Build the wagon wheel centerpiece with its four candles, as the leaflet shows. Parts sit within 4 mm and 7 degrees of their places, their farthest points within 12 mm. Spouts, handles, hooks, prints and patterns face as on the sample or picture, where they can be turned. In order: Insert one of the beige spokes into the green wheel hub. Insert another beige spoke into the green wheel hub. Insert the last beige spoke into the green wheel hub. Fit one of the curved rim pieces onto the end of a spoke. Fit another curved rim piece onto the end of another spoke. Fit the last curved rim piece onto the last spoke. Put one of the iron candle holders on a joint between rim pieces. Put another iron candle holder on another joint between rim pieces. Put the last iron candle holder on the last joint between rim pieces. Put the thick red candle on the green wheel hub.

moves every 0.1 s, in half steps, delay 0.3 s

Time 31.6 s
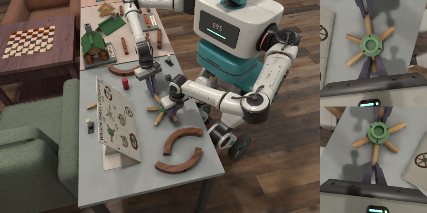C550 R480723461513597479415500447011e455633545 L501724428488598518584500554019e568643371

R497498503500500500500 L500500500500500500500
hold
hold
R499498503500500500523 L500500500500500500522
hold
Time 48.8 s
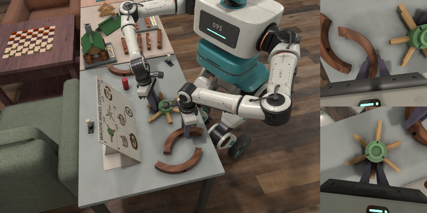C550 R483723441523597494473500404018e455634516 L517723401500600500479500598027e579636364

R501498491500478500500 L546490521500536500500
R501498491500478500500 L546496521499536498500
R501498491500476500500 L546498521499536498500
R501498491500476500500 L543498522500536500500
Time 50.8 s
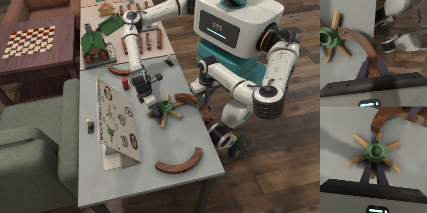C550 R483723433522597510539501408018e460637498 L539715433500600500592500540027e573631367

L476520530501528502500
L477528522501520502500
L480534510503514501500
L489524504
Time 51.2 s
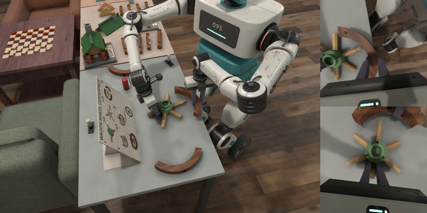C550 R483723433522597510539501408018e460637498 L534717440500600500598500518027e563632373

L496508501500502500500
hold
hold
hold
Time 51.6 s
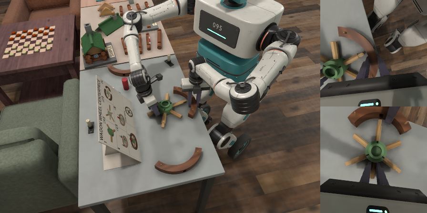C550 R483723433522597510539501408018e460637498 L530724443499600501600500507027e559636376

hold
hold
hold
hold
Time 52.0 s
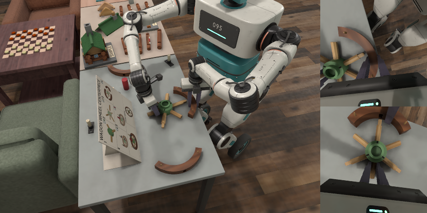C550 R483723433522597510539501408018e460637498 L530724443500600500600500507027e559636376

L500498500
hold
hold
hold
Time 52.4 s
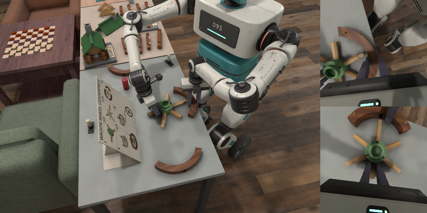C550 R483723433522597510539501408018e460637498 L530724443500600500600500507027e559636376

hold
hold
R503500503499500498500
hold
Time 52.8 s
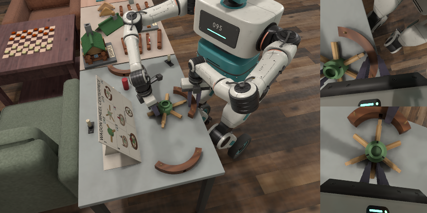C550 R483723433522597510539501408018e460637498 L530724443500600500600500507027e559636376

hold
hold
R503500501 L492500496
L483502493
L479502492
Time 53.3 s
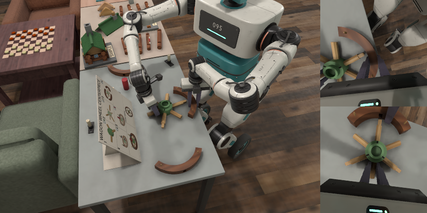C550 R483723433522597510539501408018e460637498 L530724443500600500600500507027e559636376

L481500493499500503500
R508500504501498497500 L478496490497498505500
R514500506503498497500 L475496487497498505500
R519502509503498495500 L466494483498496507500
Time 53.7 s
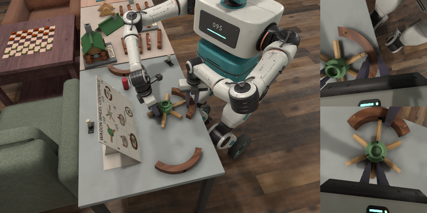C550 R483723433522597510539501408018e460637498 L527724442500600500600500507027e559636376

R526502511504498492500 L458494479497494511500
R531504511505498490500 L458494479497492511500
R533504513 L462492480497494509500
R533504513505496490500 L461492483
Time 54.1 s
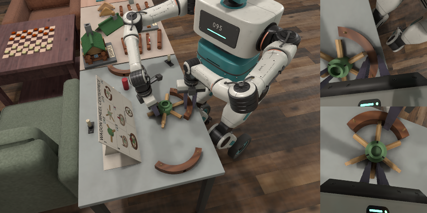C550 R483723433522597510539501408018e460637498 L524724440499600500600501506027e558636377

hold
L462492485496492514500
hold
hold
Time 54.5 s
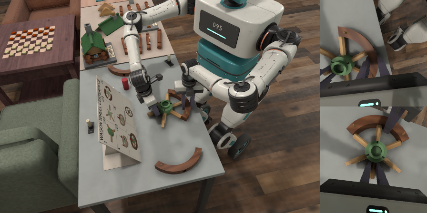C550 R484723433522597510538501408018e460637498 L522724439500600499600500506027e558636377

R526502509504496492500 L471494488497496509500
R517502507503498495500 L481494493500496506500
R509500503501498497500 L491496499499498504500
R503500501 L498498501501500502500
R501500502502498499500 L503498503
L506498505
hold
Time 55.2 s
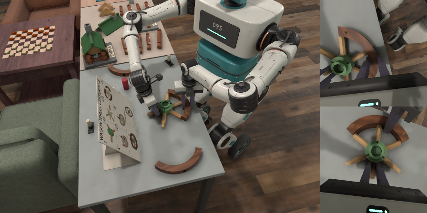C550 R484723433522597510539501408018e460637498 L522724439500600500600500506027e558636377

hold
R501500502500500500522 L505500503501502497515
hold
hold
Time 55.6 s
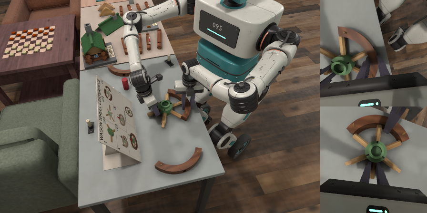C550 R484723433522597510539501408018e460637498 L522724439498600499600502507027e558636377

hold
hold
hold
hold
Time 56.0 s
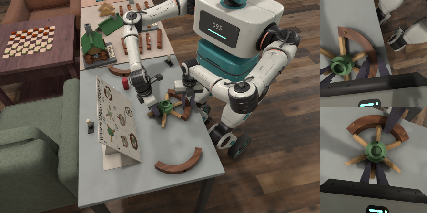C550 R484723433522597510539501408018e460637498 L522724439499600499600501507027e558636377

hold
hold
R498472501 L500480500500498500500
R497444503 L497462499502496499503
R490424514500504500500 L494462495503490501500
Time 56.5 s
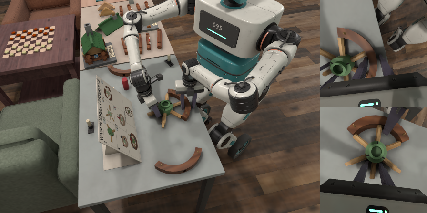C550 R484723433522597510539501408040e460637498 L523724440500600500600500506042e558636377

R477420528501510502513 L490472495504484501500
R459438550499516504500e479456567 L486480494506480500500e508486491
R446464571497520505500 L482486491506476500500
R441486579498524507500 L481490491507474502500
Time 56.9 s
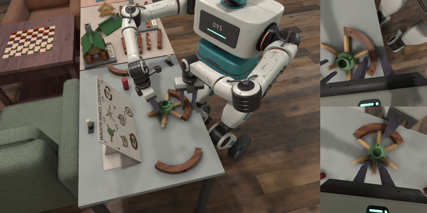C550 R482711435522597509537501407040e459632501 L522717439499600501599501512045e560633375

R437496580500524506500 L482494491507474502500
R437500582500524506500 L482494489507476502500
R435502583500524508500 L481494491507476502500
R435502583500524508500e508494586 L481494491506474505500
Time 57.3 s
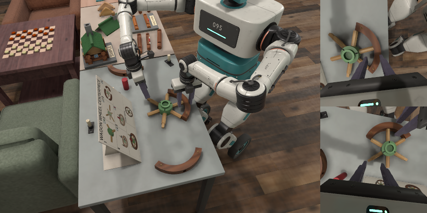C550 R470704450518598504521500402053e454625519 L518714437498600506595500530045e562632373

R437502582500524508500 L482494489506474505500
R437502582500524508500 L482494491506476505500
R437502582502524508500 L482494491506476505500
R437502580502524508500 L482496489506476505500
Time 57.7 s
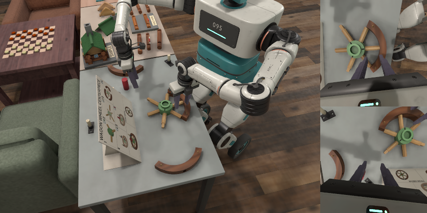C550 R456704469513599500503500400053e455625540 L514713435494599510588501548045e565632371

R438504578502524508500 L482496489505476503500
R440506577502522508500 L482496491505478503500
R443510574502520508500 L483498493506478505500
R448516570502520506500 L483500493504480505500
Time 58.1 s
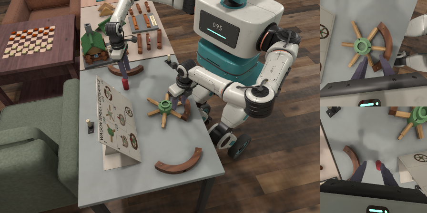C550 R442704487507600499484500401053e459626557 L510712433488598513577501564045e568633370

R452524563502518506500 L485500492503482503500
R464532547502514506500 L487502493503484503500
R479534527501508504500 L490504495503488503500
R491522511 L495504497501494502500
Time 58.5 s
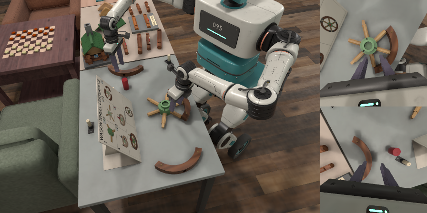C550 R430707503502600499468500405053e464629568 L506711431483598514566500575045e569634369

Re496492495 L497502499
R500500500 L500500500
hold
R500502500 L500502500
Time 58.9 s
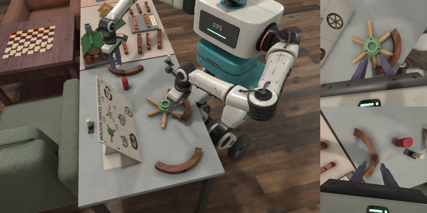C550 R426713509500600500464500407053e466630571 L504712430481597514560500580045e570635368

R499514498 L500514500
R499528498502502499500 L500528500
R500536500 L500536500
R500538500 L500538500
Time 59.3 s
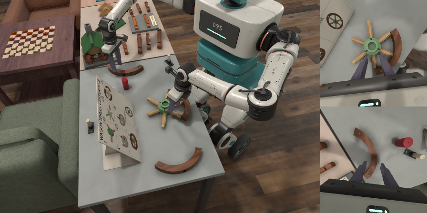C550 R426713509500600500464500407053e466630571 L504712430481597514560500580045e570635368

R500536500 L500534500
R500530500 L500528500
R500516500 L500516500
L500506500
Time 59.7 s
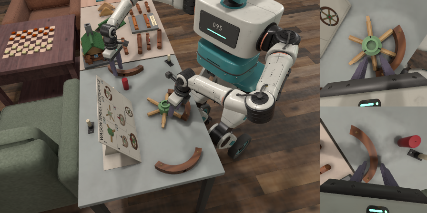C550 R426720508500600501463501407053e465631569 L504719430481597514560500580045e570639369

hold
R500500500498500501460 L500500500500500500460
R500500500498500501460 L500500500500500500460
R500500500500500500460 L500500500500500500460
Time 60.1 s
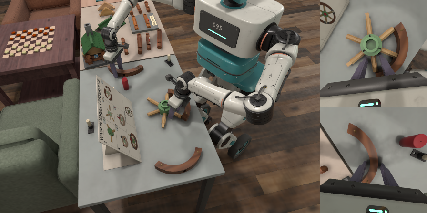C550 R426724508500600501463501407053e464632568 L504723430481597514560500580045e570642369

R500500500500500500460 L500500500500500500461
R500500500500500500473
hold
hold
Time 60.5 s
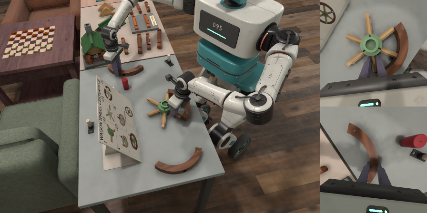C550 R426724508500600500463500407027e464632568 L504723430481597514560500580018e570642369

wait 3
R505490496500508500500
R511482495500518500500
R517484493500526500500
R519488492499532498500
R520492492499536498500
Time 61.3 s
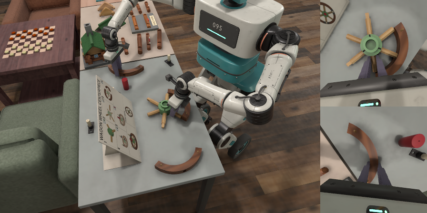C550 R427723508500600500459500409027e465632569 L504723430481597514560500580019e570642369

R522496491502536499500e498494501
R520498492502536499500e497494499
R520498490499534498500e498498501
R520500492499534498500e501500504
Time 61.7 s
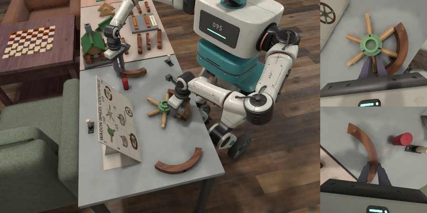C550 R431721506500600500440500420027e465632570 L504723430481597514560500580019e570642369

R522500491500536500500e501500504
R522498491500536500500e501500502
R522498491500536500500e501500502
R520500492499536498500e500500500
